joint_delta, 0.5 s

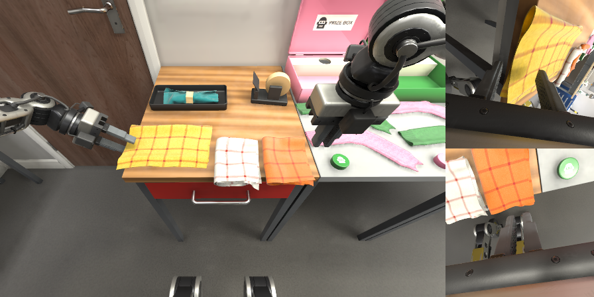R joints 122 52 -122 126 -83 72 67, 370 -198 953, 9 0 -100, 1 -100 0, 11. L joints 70 57 -97 67 -35 65 -15, 474 276 809, 1 -76 -65, 0 -65 76, 50. Torso joints 385. Base. Head 0 52. Camera 115 0 1251, 62 0 -79, 0 -100 0

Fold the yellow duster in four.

L502499499496500507504460
